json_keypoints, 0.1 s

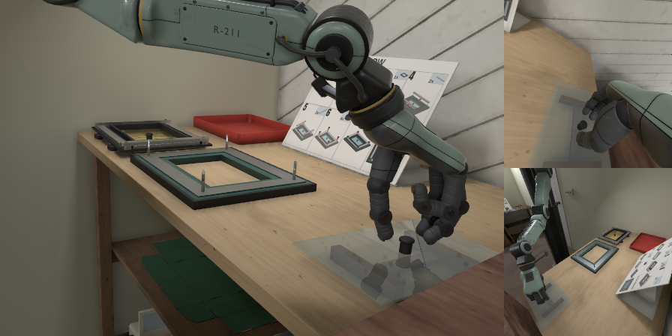R 680 -480 59, 0 0 -100, 93 -37 0, 38, tips 20 28 149, 31 85 150, 8 84 150, -13 48 80. Base. Camera 216 -880 283, 47 84 -26, 88 -48 5
{"arm": {"points": [680.0, -480.1, 178.7, 653.2, -469.8, 58.6, 706.9, -490.9, 58.7], "thumb": [19.5, 27.8, 148.7], "index": [30.7, 84.9, 150.0], "middle": [8.2, 84.3, 149.9], "ring": [-13.4, 48.3, 79.5]}, "base": [0.0, 0.0, 0.000]}

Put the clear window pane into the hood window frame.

{"arm": {"points": [680.8, -480.6, 166.0, 654.3, -470.6, 45.9, 707.7, -491.5, 46.1], "thumb": [19.7, 27.7, 148.7], "middle": [8.2, 85.0, 150.0], "ring": [-13.4, 47.8, 79.7]}, "base": [0.1, 0.0, 0.000]}
